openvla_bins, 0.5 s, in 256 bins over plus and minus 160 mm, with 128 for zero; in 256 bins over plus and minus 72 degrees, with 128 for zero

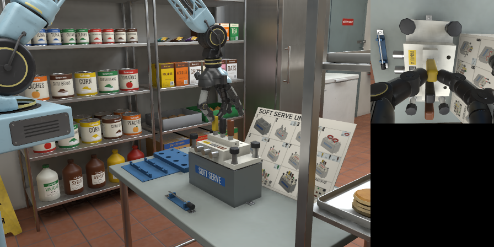R 110 -31 1190, 7 96 28, 82 -21 52, 12, tips 0 -19 175, 30 95 177, 0 16 177, -30 100 175. Base. Camera 527, -3 -97 -23

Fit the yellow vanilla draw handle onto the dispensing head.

127 125 127 128 128 128 0 128 128 128 128 128 128 128 128 128 128 128 128 128 128 128
